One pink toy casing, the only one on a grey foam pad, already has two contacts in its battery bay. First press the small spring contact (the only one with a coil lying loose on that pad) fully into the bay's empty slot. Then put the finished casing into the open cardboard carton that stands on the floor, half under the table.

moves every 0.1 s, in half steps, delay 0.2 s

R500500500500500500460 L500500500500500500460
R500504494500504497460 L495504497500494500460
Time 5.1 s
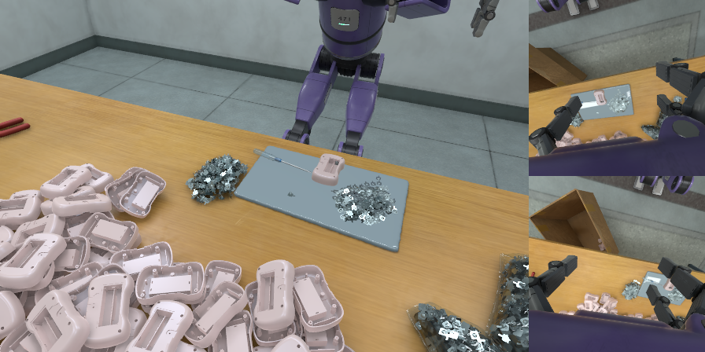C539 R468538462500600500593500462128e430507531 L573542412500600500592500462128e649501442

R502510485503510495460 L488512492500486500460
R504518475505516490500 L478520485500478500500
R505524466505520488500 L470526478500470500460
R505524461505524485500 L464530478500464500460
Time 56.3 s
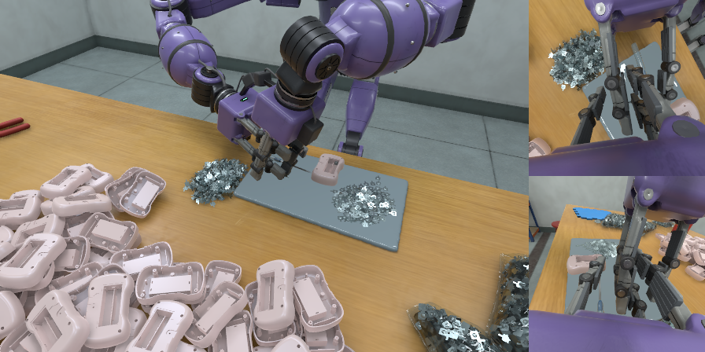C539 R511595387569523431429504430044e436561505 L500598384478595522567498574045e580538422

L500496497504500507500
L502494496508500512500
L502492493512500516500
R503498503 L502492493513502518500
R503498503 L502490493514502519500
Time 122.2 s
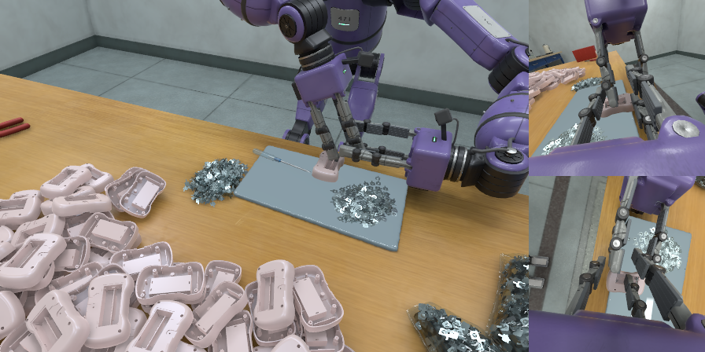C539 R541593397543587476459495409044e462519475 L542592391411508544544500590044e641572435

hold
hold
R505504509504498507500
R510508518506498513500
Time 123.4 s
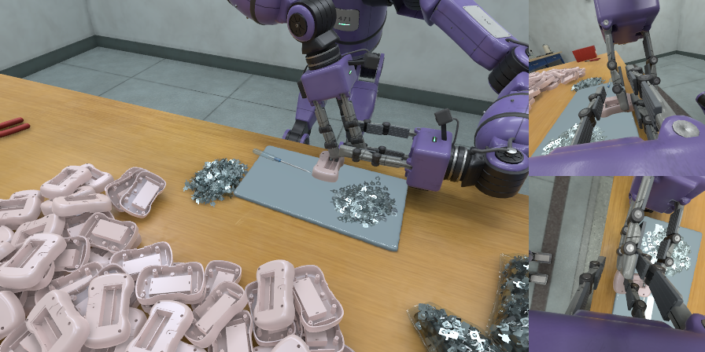C539 R543595401539590478460495408043e464517474 L543592391411508544544500590044e641572435

R501504501
R500506500
R500510500
R500510500
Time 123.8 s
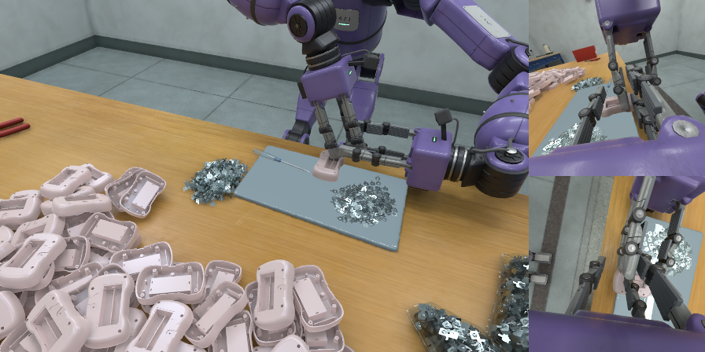C539 R543596401539590478460495408043e464517474 L542592391411508544544500590044e641572435

R500512503
R500514503
R500516503
R500518503
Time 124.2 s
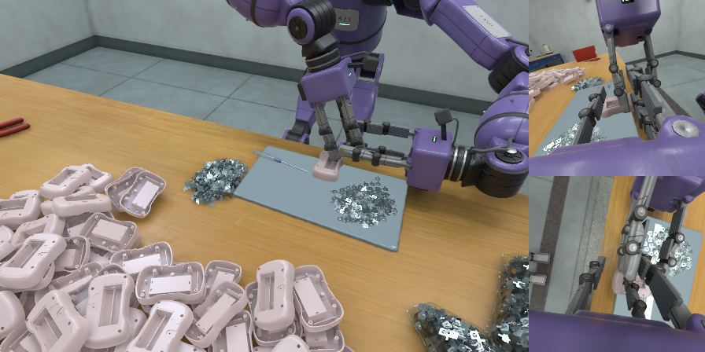C539 R543597401539589477460494408044e464517474 L542592391411508544544500590044e641572435

R500522503
R500524503
hold
hold
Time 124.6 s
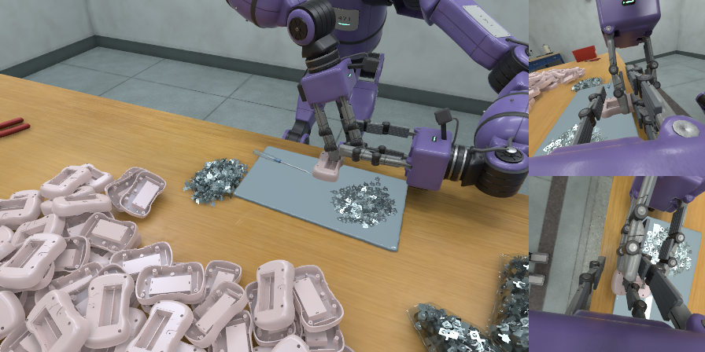C539 R543597401538589476460493409044e464517474 L542592391411508544544500590044e641572435

hold
hold
R500516506
R498508504
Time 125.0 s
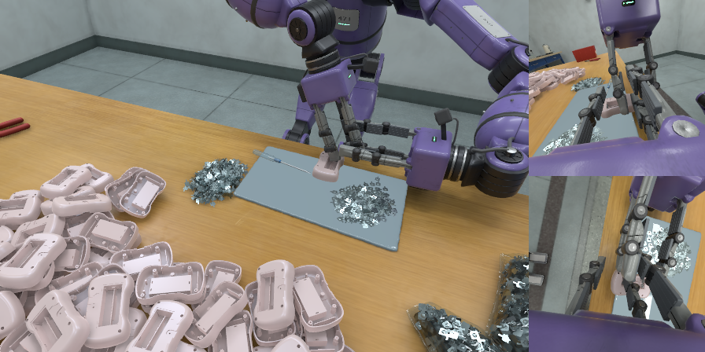C539 R543597400538589476460493409044e464517474 L542592391411508544544500590044e641572435

R500502503
R500496500
R499492499
R499488499
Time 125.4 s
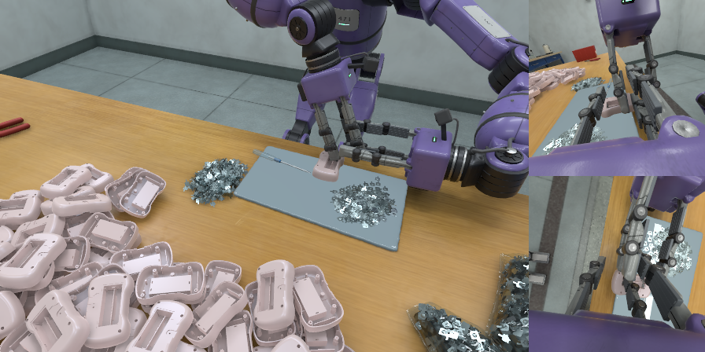C539 R543597401538590477460494408043e464517474 L543592391411508544544500590044e641572435

R500486497
R499486496
R495488491
R492490485
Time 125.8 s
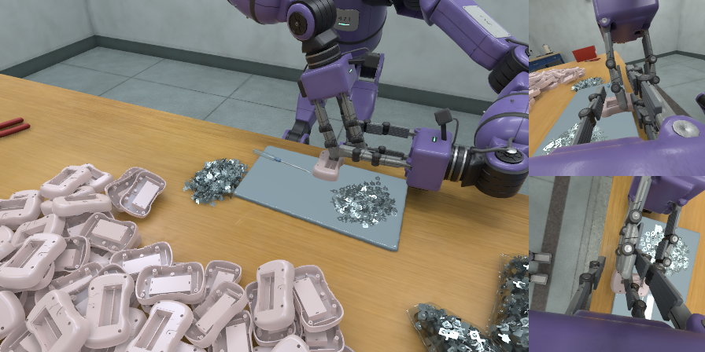C539 R543594400539590478460495408044e464517474 L542592391411508544544500590044e641572435

R495492488
R497496494
hold
hold
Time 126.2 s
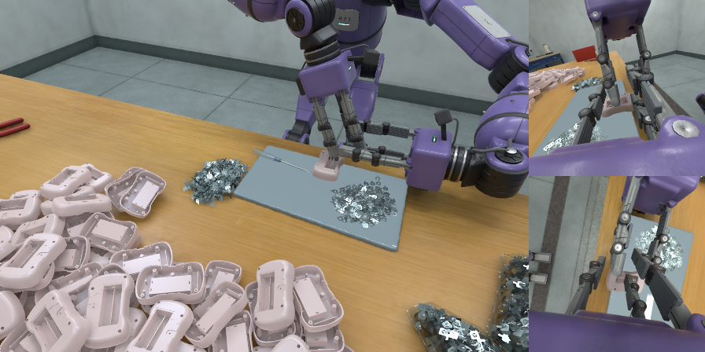C539 R542592398539590478460495408044e464517474 L542592391411508544544500590044e641572435

hold
L514494495
R497498500 L529488487
R486482502 L543480483
R476468506499498501500 L552474483
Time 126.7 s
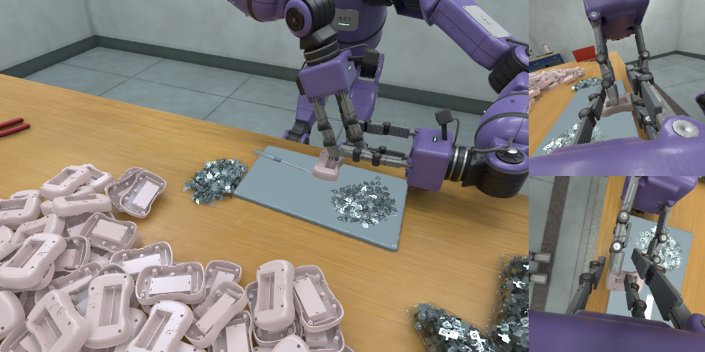C539 R542592398539590478460495408044e464517474 L544591391411508544545500590044e642572435

R479474503498488504500e495488507 L557470486
R492488500500474508500e509500492 L560466492
R497494494498462513500e519506483 L568458498
R496494493495452515528 L576450504e549458518
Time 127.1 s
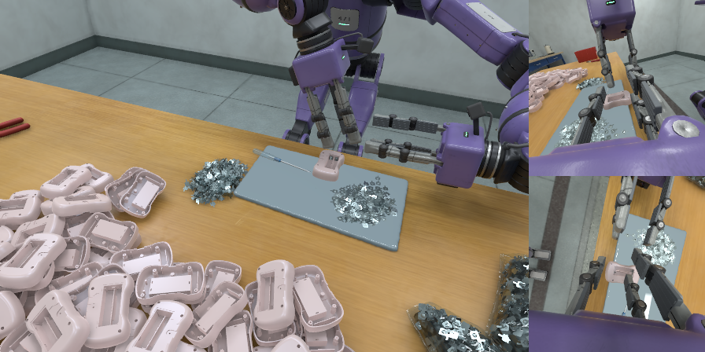C539 R538587399538590479464494407043e462515476 L554586387411509544544500590044e646568436

R495492494496446517500 L578446516500498500500e562450530
R495494494495444518500 L573448528500492500500e577444544
R493496493495444518500 L563456546501482501500
R493498493495444518500 L549462564500474503500e600384588
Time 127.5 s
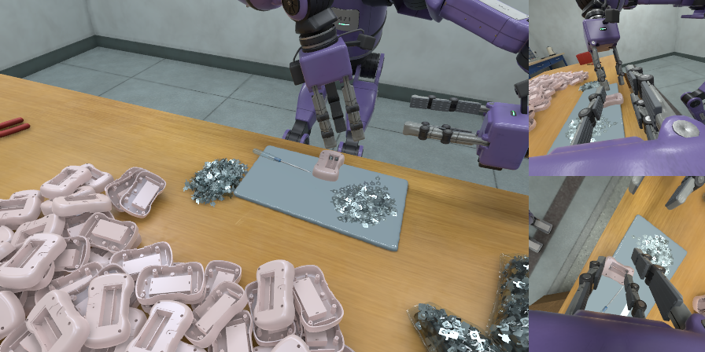C539 R537586397534593489498489401043e467516472 L570576389410509543543500590044e657559440

R495498494495446518500 L537468572500472500500
R495500494496450517500 L530474570500474500500
R493506493496452517500 L524480569500474500500e486308553
R492508491493450517500 L524478569500472500500e460318552
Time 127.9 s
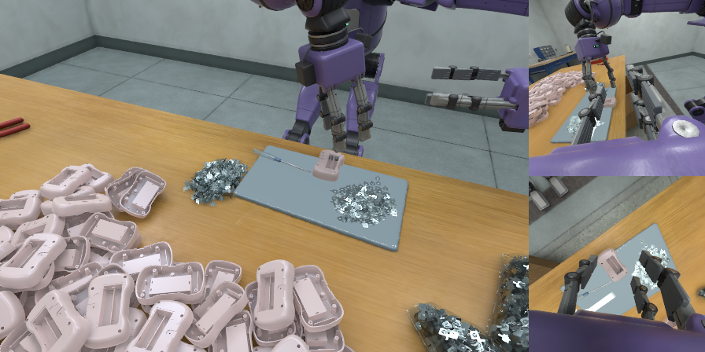C539 R535585396524597498541488409072e475517467 L582567401404508526526500596044e676535457

R492508494493446517500 L531474571500468500500e457348563
R493508493495444518500 L535472576500468500500
R496512493495448518500 L533476567500472500500
R496512493495454515500 L524480554500478500500e487444560
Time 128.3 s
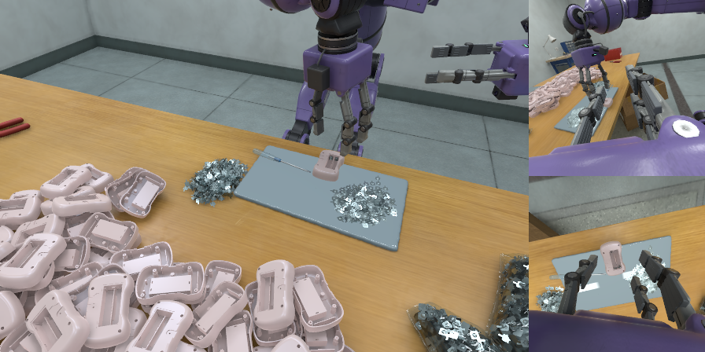C539 R534586394514599501569491428072e481518464 L587563414401508507507500600044e670496469

R495508494497468511500 L514488536500486500500e500474545
L506494516
hold
R499500499500500500500
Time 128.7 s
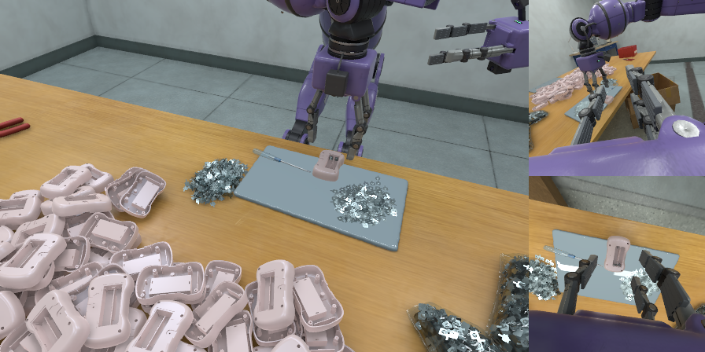C539 R533588393501600500592500461071e486519462 L593558428402509485485501599044e665482483

hold
hold
hold
R500522500
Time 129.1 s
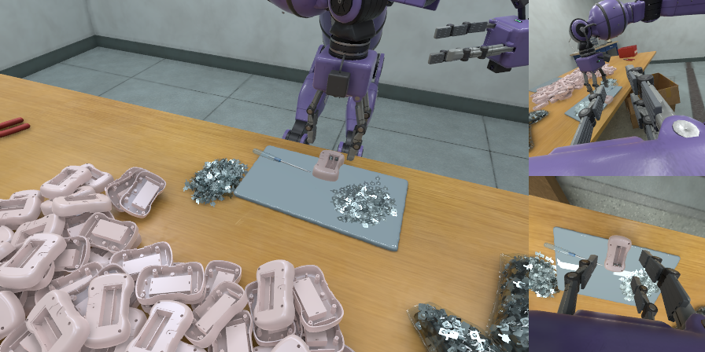C539 R533589393500600500592500462072e486519462 L593558429402509485485500599044e665482483

R501542501500500500496
R501550501
R499544499500500500494
R500534500500500500500
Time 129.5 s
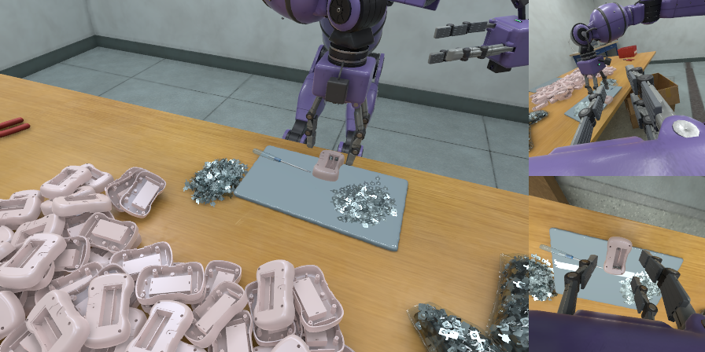C539 R533593393500600500592500462071e486521462 L593558429401509485485500599044e666482483

R500522500
R500510500
Re501492501
hold
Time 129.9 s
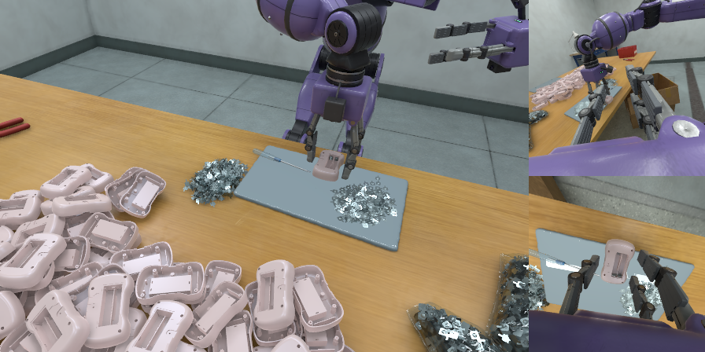C539 R533600393500600500593500462065e486525461 L593558429401509485485500599044e665482483

R501498499500500500477
hold
R500500500
hold
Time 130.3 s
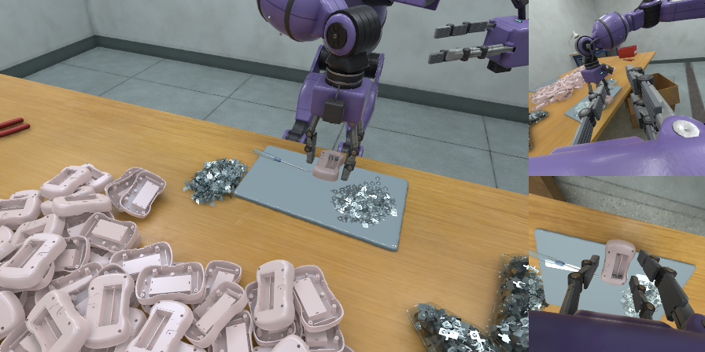C539 R533601393500600500592500462065e486524461 L593557429401509485485500599044e666482483

hold
hold
hold
R500500500500500500492
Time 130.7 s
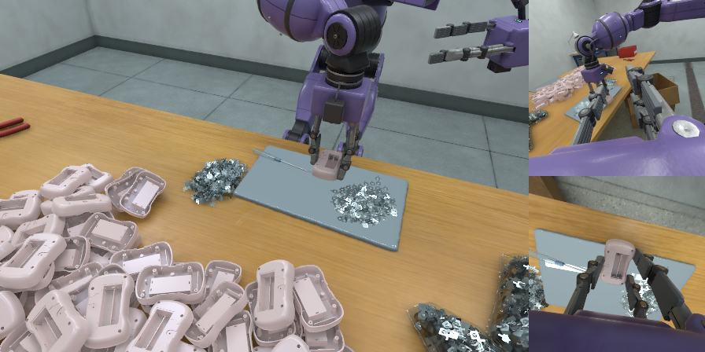C539 R533601393500600500592500462048e486524461 L593558429401509485485500599044e666482483

hold
hold
R500486500
R500470500
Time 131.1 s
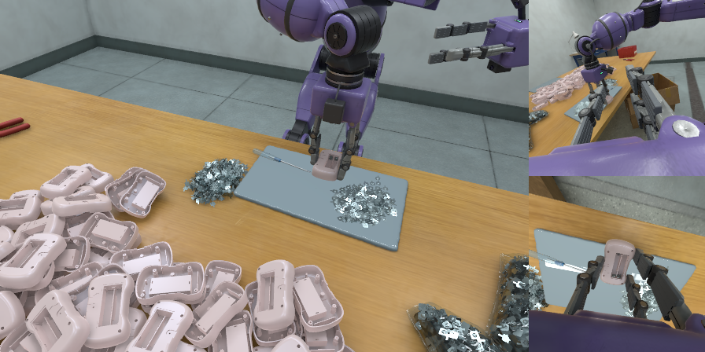C539 R533601393500600500592500462048e486524461 L593558429401509485485500599044e666482483

R500454506
R496448514
R491452526
R491464535
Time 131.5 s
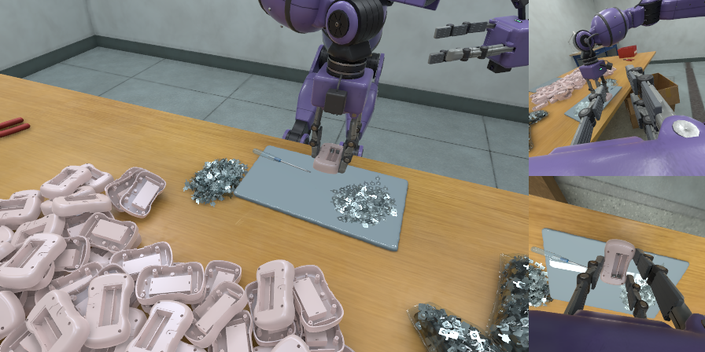C539 R533595393500600500593500462048e486521462 L593558429401509485485500599044e666482483

R494480524
hold
hold
hold
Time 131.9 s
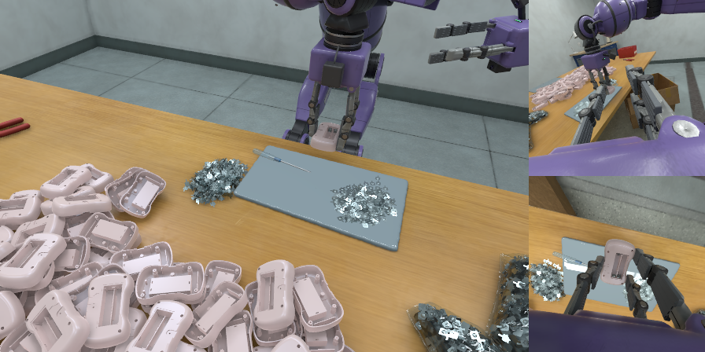C539 R531587399500600500592500462048e480515465 L593557429401509485485500599044e666482483

R486498520500508500500
R472496544500516500500
R459494566499524499500
R451494581500528500500
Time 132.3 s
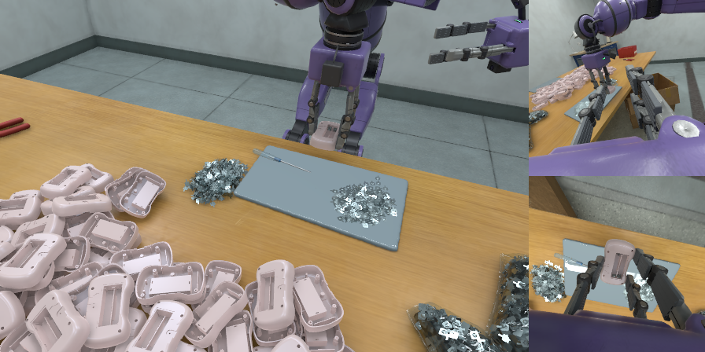C539 R531587399500600500592500461048e479515466 L593558429401509485485500599044e666482483

R447492588503532500500
R445492589504532499500e421496562
R445492589503532500500
R444492587503532500500
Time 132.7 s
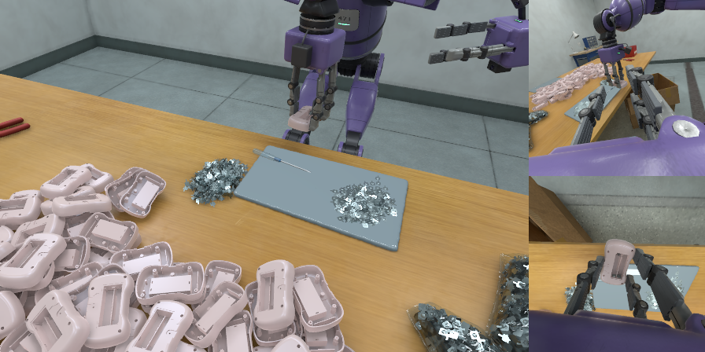C539 R520586417500600499581500442048e463510477 L593558429401509485485500599044e666482483

R443492586503534500500
R440496583503534500500
R435500580503534500500
R429502577503534500500e448496589
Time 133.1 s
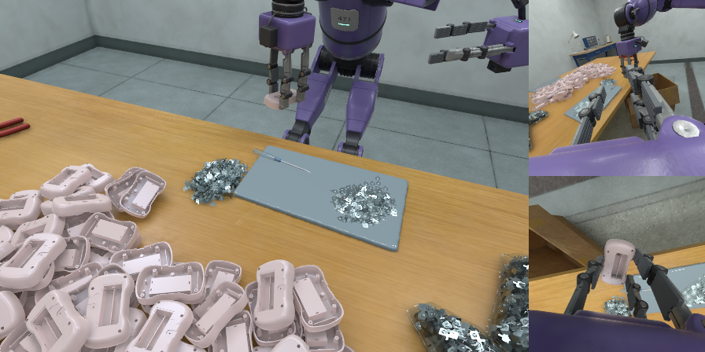C539 R510584434500600499567499426048e447509493 L593557429401509485485500599044e665482483

R425506572501534499500e453498595
R424508568500534500500
R420512563501534501500
R415514557503534500500
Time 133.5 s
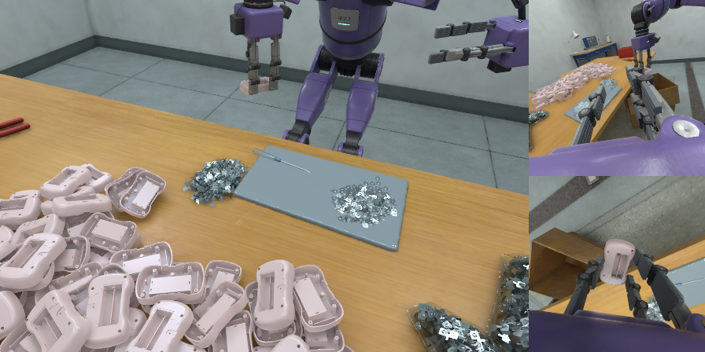C539 R493584453500600499543499410048e435509513 L593558429401509485485500599044e666482483

R412518552503534500500
R411520547501534501500
R411522545501534501500
R410522543501534501500
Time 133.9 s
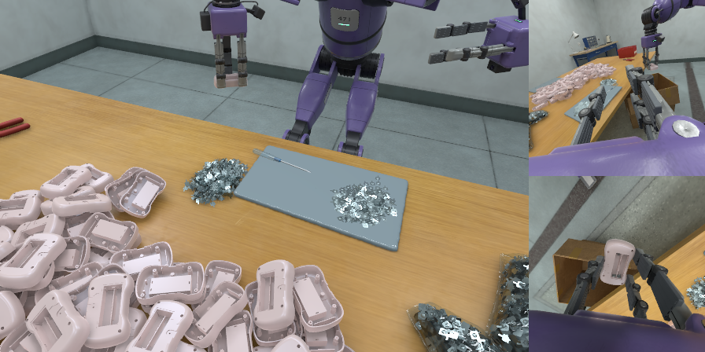C539 R475588465501600500519500402048e428513534 L593557429401509485485500599044e665482483

R408522542501534501500
R408522542499532501500
R410522543499532501500
R410522543501534501500
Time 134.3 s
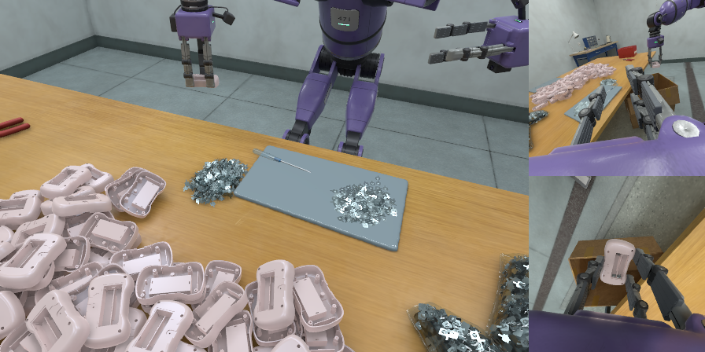C539 R458592474501600500496500400048e426516553 L593558429401509485485500599044e665482483

R408524542501534501500
R410526540501532501500
R413530540499532501500e508506539
R413536538499532501500e506510527
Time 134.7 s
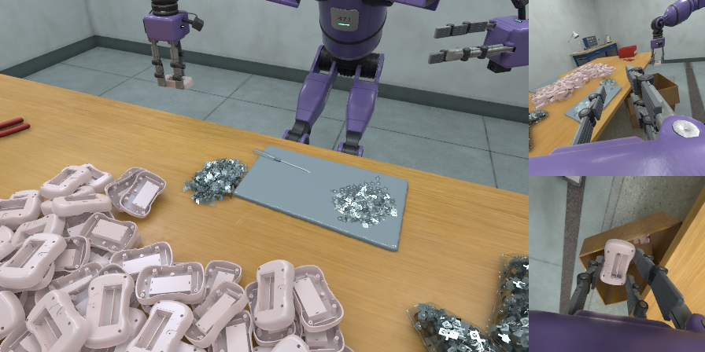C539 R435598484501600500468500405048e428518566 L593558429401509485485500599044e665482483

R417548534500532503500
R422558532501532501500
R429566529501530501500
R433574525499528501500
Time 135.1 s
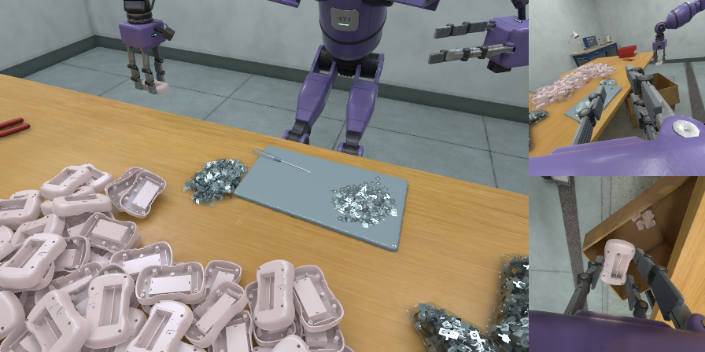C539 R417606492501600500446500416048e429519572 L593558429401509485485500599044e665482483

R438578521499526501500
R442576519500524503500
R451564517500520503500
R462546512499516501500
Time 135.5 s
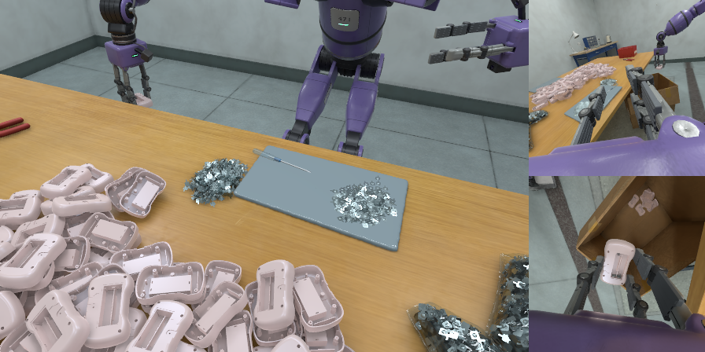C539 R401622498501600500429501430048e428520567 L593557429401509485485500599044e665482483

R481524506499510501500
R496508501
hold
hold
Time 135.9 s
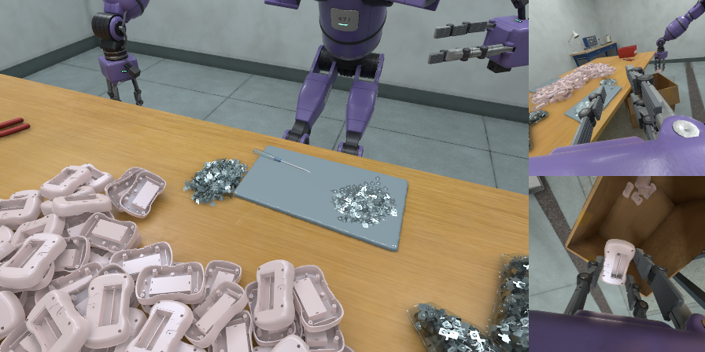C539 R393632501500600500421500438048e426522562 L593558429401509485485500599044e665482483

R501500499
hold
R503500497
hold
hold
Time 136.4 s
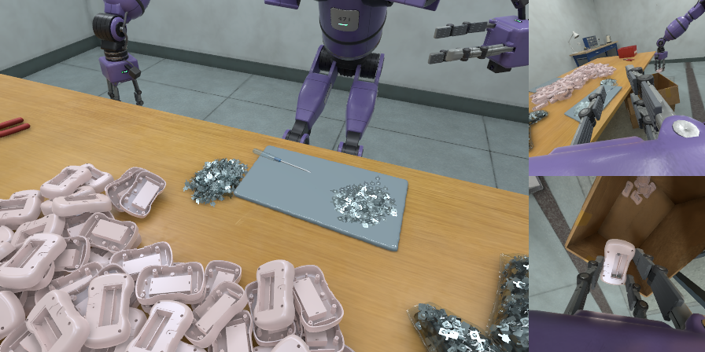C539 R393632501500600500421500439048e426522562 L593558429401509485485500599044e665482483

hold
R500504500 L500504500
R500512500e499508496 L500512500e510516502
R500522500e499520496 L500522500e510528505
R500532500501500499500e499534499 L499532499501500501500e505536503
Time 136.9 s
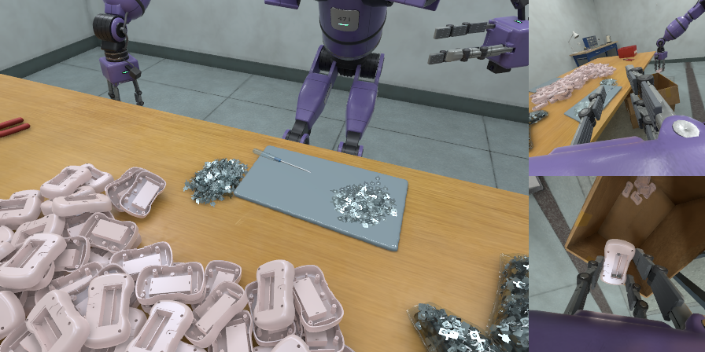C539 R394633501500600500421500439048e426522561 L593558429401509485485500599044e666482483

R500540500e497542500 L499542499e501544501
R500550503e497546500 L499550499e501548499
R500552497e497548497 L500552500e502550496
R500552500e496548498 L501550499501500499500e499546496
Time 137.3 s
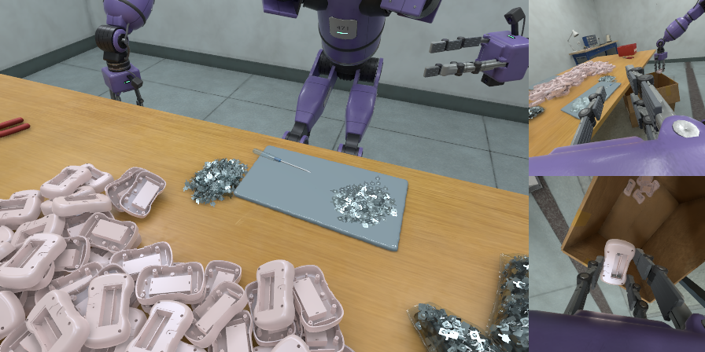C539 R394641501501600501421501439048e425528560 L593566428401508485485500599044e667490483

R500546500e499546501 L501546499e495540497
R500538500e500544506 L500538500e492538500
R500538500e500544506 L500538500e492538500
R500542500e500544503 L500542500e493540498
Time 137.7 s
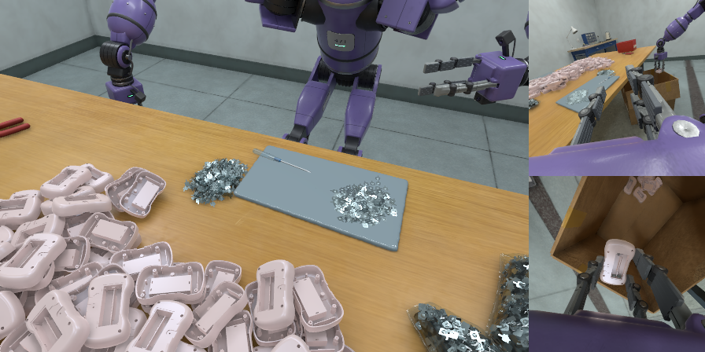C539 R394652501501600501421501439048e425539560 L593577428401509486485499599044e667500482

R499540499e498544504 L499540499e493540498
R500536500e500544506 L499536499e493538501
R500538500e498544504 L500538500e497542503
R500538500e500542503 L500540500e499542501
